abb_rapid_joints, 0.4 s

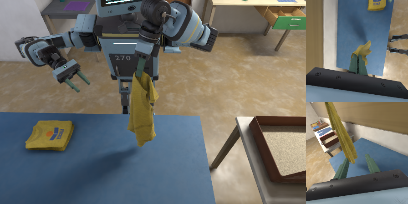R joints 89 75 -58 132 96 -40 3, 432 -182 434, 53 74 -41, 82 -58 0, 50. L joints 131 22 -72 73 103 -102 -43, 512 89 581, 25 -26 -93, -94 15 -29, 2. Torso joints 487. Base. Camera 1010 144 1000, -65 -1 -76, -2 100 0
T_ROB_R: MoveAbsJ [89.1,75.5,-57.6,132.4,95.5,-39.9,3.4], vmax, fine, tool0;
T_ROB_R: g_MoveTo 49.9;
T_ROB_L: MoveAbsJ [131.2,21.7,-71.5,72.5,103.3,-102.4,-42.5], vmax, fine, tool0;
T_ROB_L: g_MoveTo 2.4;
Set_torso [487.2];
Set_base [0.0,0.0,0.0];

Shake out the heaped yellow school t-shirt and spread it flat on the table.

T_ROB_L: MoveAbsJ [131.2,21.7,-71.5,72.5,103.3,-102.4,-42.6], vmax, fine, tool0;
T_ROB_L: g_MoveTo 0.2;
